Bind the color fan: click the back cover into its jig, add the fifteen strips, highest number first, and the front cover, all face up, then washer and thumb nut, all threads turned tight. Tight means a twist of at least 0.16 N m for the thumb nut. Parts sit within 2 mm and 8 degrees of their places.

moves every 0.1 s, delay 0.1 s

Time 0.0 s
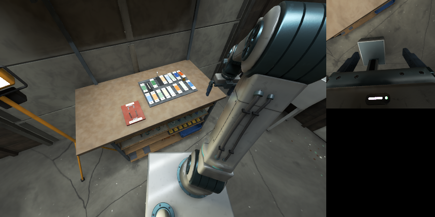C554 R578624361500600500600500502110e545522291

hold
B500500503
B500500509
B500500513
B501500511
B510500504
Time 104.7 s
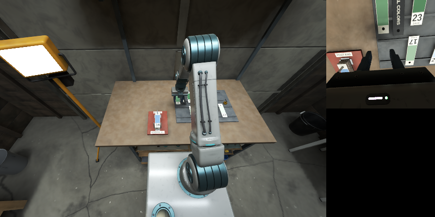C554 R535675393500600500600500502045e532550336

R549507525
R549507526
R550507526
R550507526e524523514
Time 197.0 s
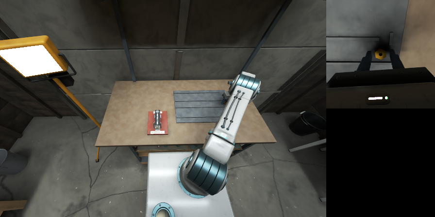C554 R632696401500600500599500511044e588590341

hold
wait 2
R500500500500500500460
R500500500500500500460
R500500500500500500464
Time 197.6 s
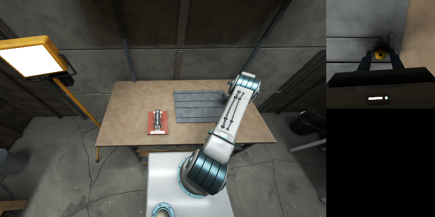C554 R632696402500600500599500511026e588590341

hold
R500496499
R500490499
R496480499500496500500
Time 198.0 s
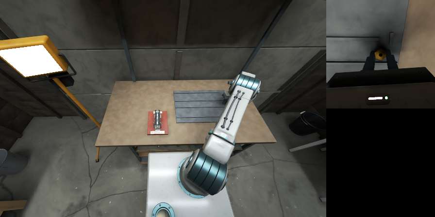C554 R632695401500600500599500511026e587589341

R490471498500488500500
R476470495500477500500
R460477491500466500500
R447486488500459500500
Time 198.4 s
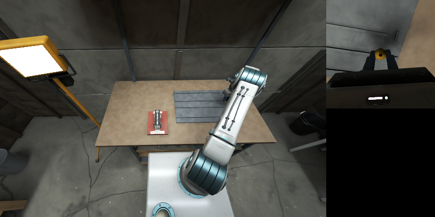C554 R623684399500600500592500539026e584576338

R442490487500457500500
R442491487500457500500
R442492487499457500500
R442492487499457500500
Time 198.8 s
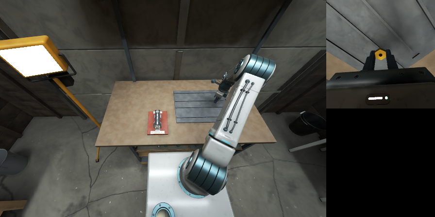C554 R600681394500600500554500584026e577562334

R441492487500457500500
R442492487500457500500
R442493487500457500500
R442493487500457500500
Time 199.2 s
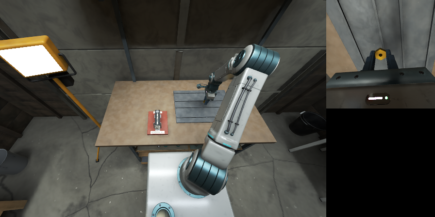C554 R577678389500600500496500600026e570553331

R442492487500457500500
R443491486500457500500
R442492487499457500500
R442492487499457500500
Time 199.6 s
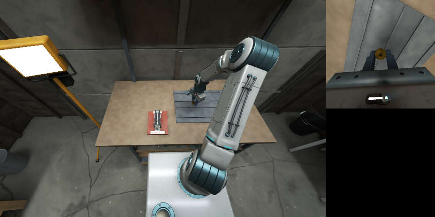C554 R556675385500600500446500584026e565549329

R442493487500457500500
R443493487500457500500
R442492487500457500500
R442494487500457500500
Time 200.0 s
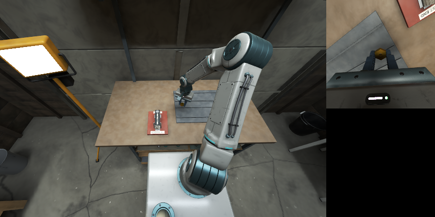C554 R530671379501600500405500531026e557545329

R442497486500457500500
R442501487499458500500
R442504487499458500500
R447505488500462501500
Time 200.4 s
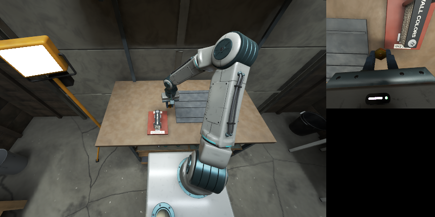C554 R506671374501600500404501472026e550548333

R455505490500469501500
R467503493500481500500
R477502495500491500500
R487501497
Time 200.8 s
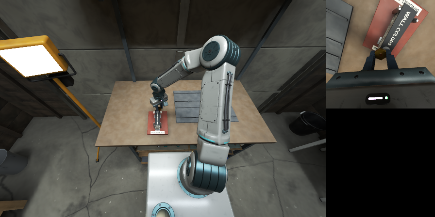C554 R492673371500600500417500444026e543551337

hold
hold
hold
hold
R498502500
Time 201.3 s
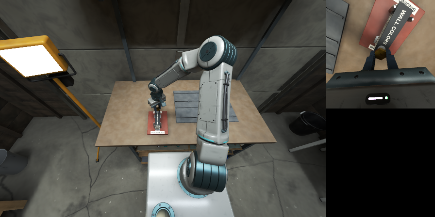C554 R490673371500600500417500444026e543551337

R497504500
R497506500
R499506500
R500506500
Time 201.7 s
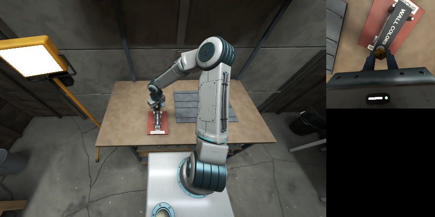C554 R489675371500600500417500444026e541553338

R500505500
R500504500
R500503500
hold
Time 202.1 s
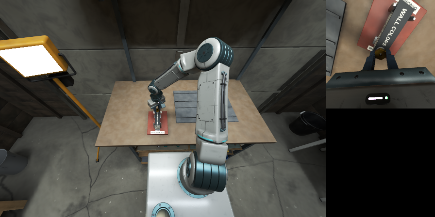C554 R490676371500600500417500444026e541554339

hold
R500502500500517500500
R500502500500535500500
R500502500500550500500
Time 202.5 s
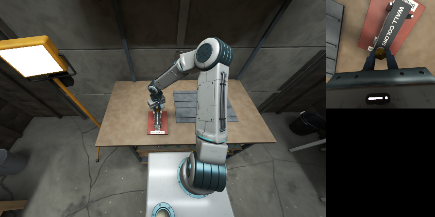C554 R490676371500600500407500463026e539552338

R500502500500558500500
R500502500500563500500
R499501499500564500500e473489489
R499501499500564501500
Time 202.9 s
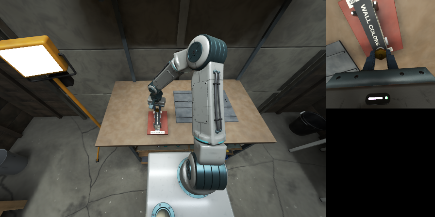C554 R490676371500600500410500543026e530548334

R499501499500564500500
R499501499500564500500
R499501499500563501500
R499501499500563501500
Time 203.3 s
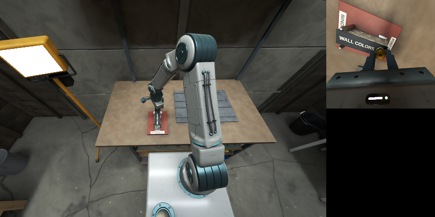C554 R490677371500600500475500597026e521546330

R499501500500564500500
R499501500500564500500
R499501500500564500500
R499501500500564500500
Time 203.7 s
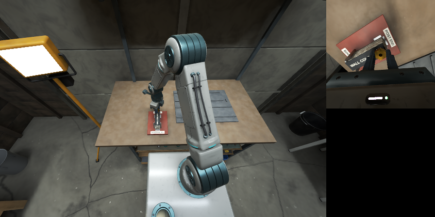C554 R490677371500600500558500581026e513544327

R499501500500564501500
R499501500500564501500
R499501500500564500500
R500501500500563500500
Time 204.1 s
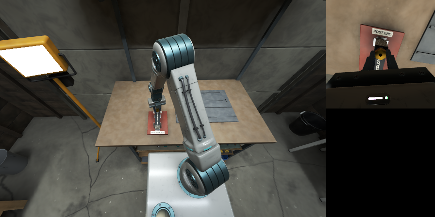C554 R490677371500600500600500507026e504545323

R500501500500563501500e476504490
R500502500500563501500
R500502499499564500500
R500502499499564501500
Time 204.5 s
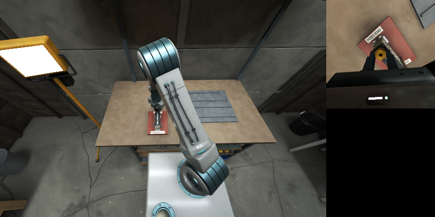C554 R490677371500600500569500428026e495546319

R501502499499563501500
R501502499499563500500
R501502499499563500500
R501502499499564500500
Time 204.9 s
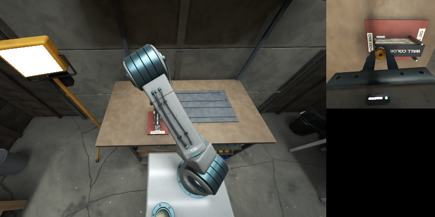C554 R490677371500600500489500401026e486549315

R501502498499562500500
R501502498499556500500
R501502498499546500500
R501502498499528500500
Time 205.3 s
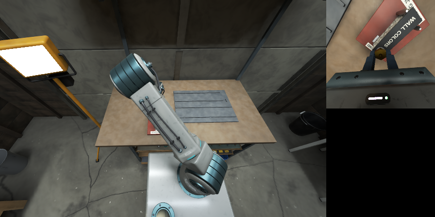C554 R490676371500600501423501436026e478553311

hold
hold
hold
R501502498499500500513
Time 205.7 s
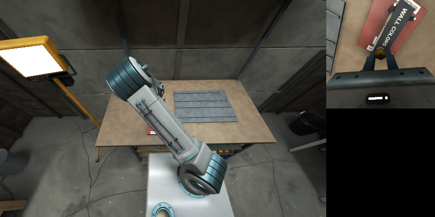C554 R490676371500600501417501444026e477554311

hold
hold
hold
R500500500500491500500
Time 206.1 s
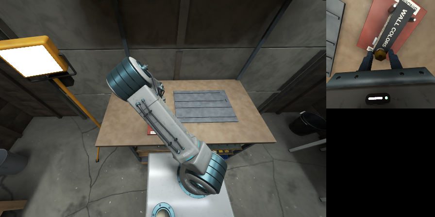C554 R491677371500600500417500444039e477554311

R500499501500475500500
R500498501500458500500
R499499501500446501500
R499500500500440501500
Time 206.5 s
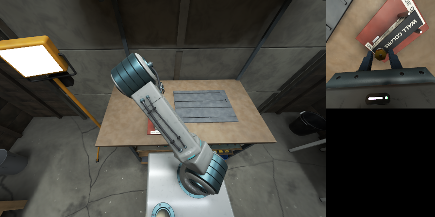C554 R490677371500600500455500411039e483551314

R500500500501438500500e520491508
R500499500501437500500
R500499500501437500500
R501500501500437500500
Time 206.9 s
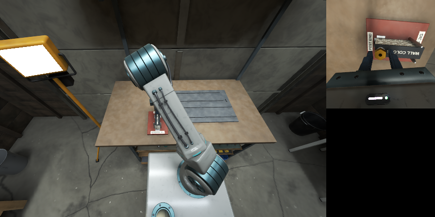C554 R490676371500600500529500404039e489548316

R501500500500437500500
R500500500500437500500
R500500499500437500500
R500500500501438500500
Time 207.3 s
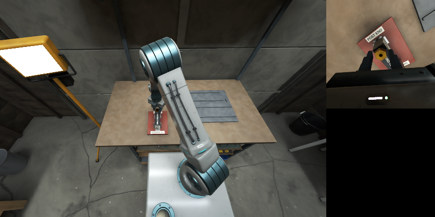C554 R490677371500600500596500471039e500545321

R500500500501438500500
R500500500500437500500
R500500500500437500500
R500500500500438500500
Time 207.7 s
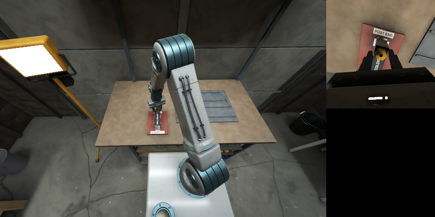C554 R490677371500600500583500555039e509544325

R500500500500438500500
R500500500500437499500
R501500500501437500500
R500500500501437500500
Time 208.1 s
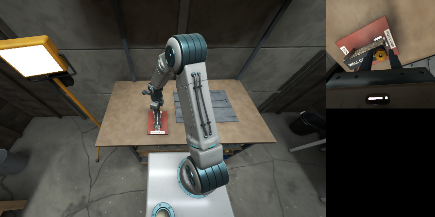C554 R490677371500600500522500598039e515545328

R501500500500438500500
R500500500500438499500
R500500500500438500500
R500500500500437500500e520506509
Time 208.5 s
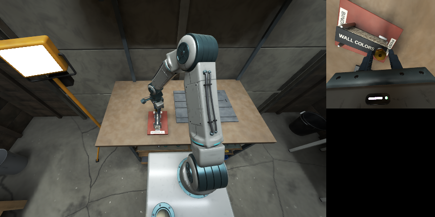C554 R490677370500600500431500573039e526547333

R500501501500437500500
R500501500500437500500
R500501500500438500500
R501500500500442500500
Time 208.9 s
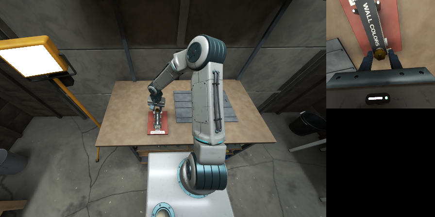C554 R490677371500600500400500494039e535551337

R500500500500449500500
R499500500500463500500
R500500500500481500500
hold
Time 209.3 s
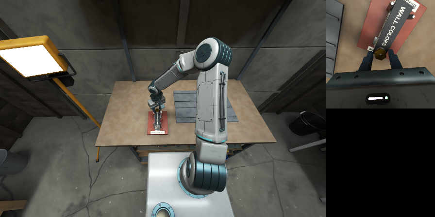C554 R489677371500600500417500444039e541554339

hold
hold
R500500500500501500461
hold
hold
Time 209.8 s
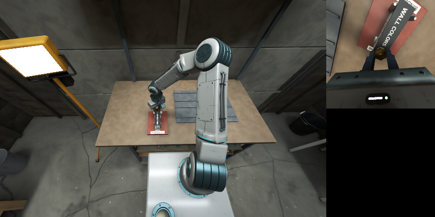C554 R490677371500600500417500444026e541554339

hold
R500500500500509500500
R500500500500525500500
R500500500500542500500
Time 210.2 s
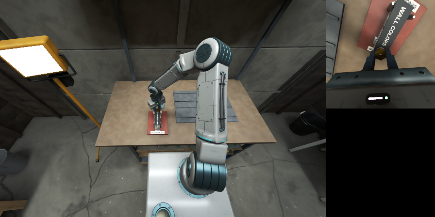C554 R490677371500600500410500457026e539553339

R500499499500554500500
R500499499500560500500
R499499499500562500500
R499499499500563500500
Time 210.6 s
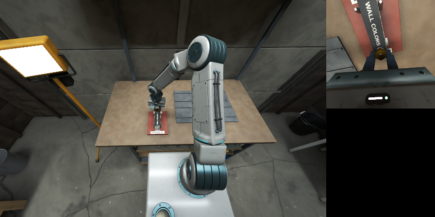C554 R490677371500600500406500534026e531549335

R499499499500563501500
R499499499500563501500
R499499500500563501500
R499499500500563500500
